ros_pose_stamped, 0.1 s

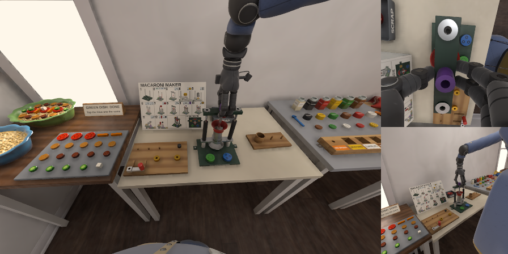R 626 -68 263, 0 0 -100, -98 -19 0, 30, tips 0 -26 176, 15 26 178, -15 26 178. Head 8 42. Camera 139 7 586, 74 10 -67, 14 -99 0
pose: {position: {x: 0.6264, y: -0.0676, z: 0.2631}, orientation: {x: -0.772, y: 0.636, z: 0.000, w: 0.002}}
gripper: {position: 0.0303}
thumb: {thumb_x: 0.0000, thumb_y: -0.0263, thumb_z: 0.1760}
index: {index_x: 0.0152, index_y: 0.0264, index_z: 0.1776}
middle: {middle_x: -0.0152, middle_y: 0.0265, middle_z: 0.1778}
head: {pan: 0.139, tilt: 0.730}

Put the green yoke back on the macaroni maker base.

pose: {position: {x: 0.6264, y: -0.0678, z: 0.2578}, orientation: {x: -0.772, y: 0.636, z: 0.000, w: 0.003}}
gripper: {position: 0.0159}
thumb: {thumb_x: 0.0000, thumb_y: -0.0082, thumb_z: 0.1697}
index: {index_x: 0.0152, index_y: 0.0131, index_z: 0.1740}
middle: {middle_x: -0.0152, middle_y: 0.0121, middle_z: 0.1732}
